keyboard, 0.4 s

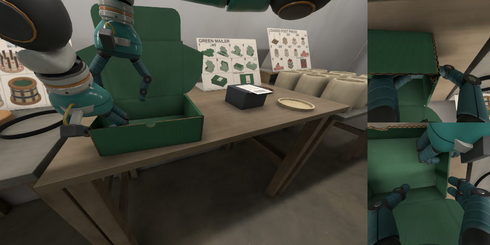R -157 101 309, -17 98 -2, -96 -17 -22, 76, tips 0 -47 146, 12 45 147, -12 46 147. L -197 184 250, -14 93 35, -97 -5 -25, 10, tips 0 12 126, 12 -16 130, -12 -15 131. Base. Head -15 31. Camera 993, 0 52 86, 100 0 0

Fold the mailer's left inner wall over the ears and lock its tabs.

R> a2 f19 s1 e1 l1 L> x10
